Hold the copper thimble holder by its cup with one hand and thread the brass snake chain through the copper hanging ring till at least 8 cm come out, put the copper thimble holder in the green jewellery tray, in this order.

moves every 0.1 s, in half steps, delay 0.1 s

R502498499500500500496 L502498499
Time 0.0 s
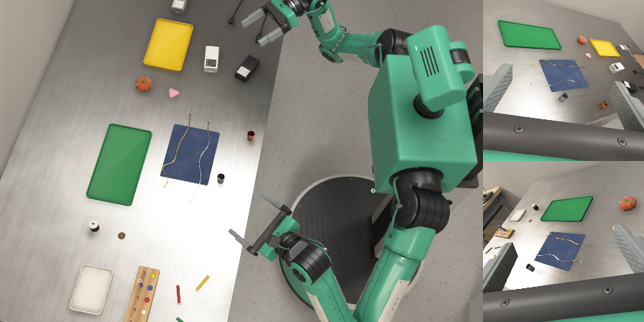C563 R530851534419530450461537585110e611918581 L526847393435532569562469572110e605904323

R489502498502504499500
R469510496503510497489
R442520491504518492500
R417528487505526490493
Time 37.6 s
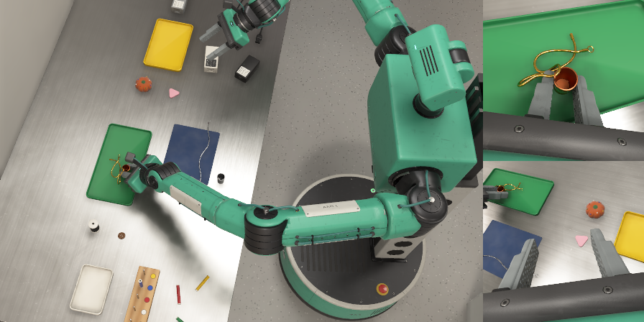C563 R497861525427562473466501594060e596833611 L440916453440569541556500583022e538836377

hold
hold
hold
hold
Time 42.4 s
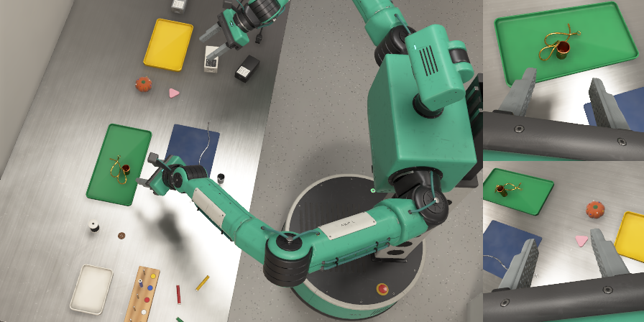C563 R497861525427562473466501594060e596833611 L458894441440569540556500583060e548819354

hold
hold
hold
hold
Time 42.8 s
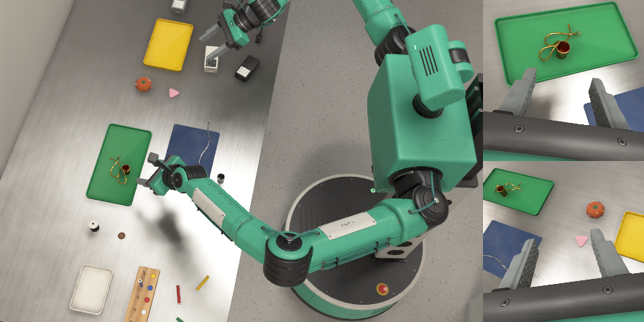C563 R497861525427562473466501594060e596833611 L458894441440569540556500583060e548819354

hold
hold
hold
hold
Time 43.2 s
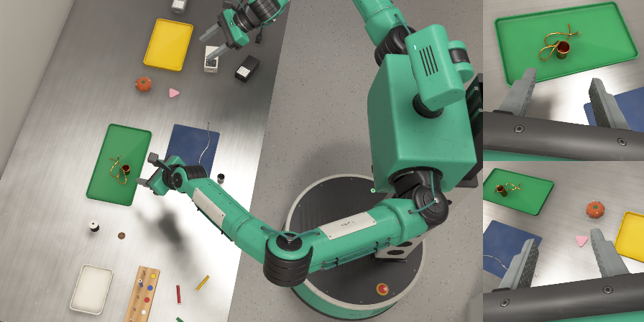C563 R497861525427562473466501594060e596833611 L458894441440569540556500583060e548819354

done
